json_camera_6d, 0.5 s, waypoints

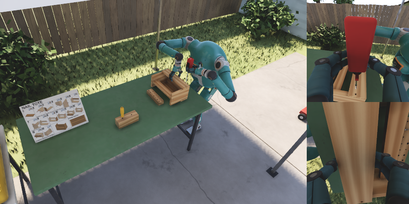R 210 -233 2023, -10 75 66, -83 30 -47, 80, tips 0 -53 145, 12 44 147, -12 45 147. L 309 -299 1775, -65 -38 66, 76 -41 51, 35, tips 0 26 145, 12 -26 146, -12 -26 146. Base. Camera 1359, 5 -73 -68
{"right": {"position": [0.210, -0.233, 2.023], "rotation": [0.553, 0.593, -0.585, -0.827, 0.303, -0.474], "gripper": 0.080, "thumb": [0.000, -0.053, 0.145], "index": [0.012, 0.044, 0.147], "middle": [-0.012, 0.045, 0.147]}, "left": {"position": [0.309, -0.299, 1.775], "rotation": [-0.081, -0.830, -0.552, 0.759, -0.410, 0.505], "gripper": 0.035, "thumb": [0.000, 0.026, 0.145], "index": [0.012, -0.026, 0.146], "middle": [-0.012, -0.026, 0.146]}, "base": [0.000, 0.000, 0.000]}

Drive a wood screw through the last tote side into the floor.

{"right": {"position": [0.210, -0.233, 2.023], "rotation": [0.552, 0.594, -0.585, -0.827, 0.304, -0.472], "gripper": 0.065, "thumb": [0.000, -0.040, 0.145], "index": [0.012, 0.034, 0.146], "middle": [-0.012, 0.035, 0.146]}, "left": {"position": [0.310, -0.278, 1.788], "rotation": [-0.095, -0.828, -0.553, 0.760, -0.420, 0.497], "gripper": 0.020, "thumb": [0.000, -0.010, 0.128], "index": [0.012, 0.008, 0.130], "middle": [-0.012, 0.008, 0.132]}, "base": [0.000, 0.000, 0.000]}
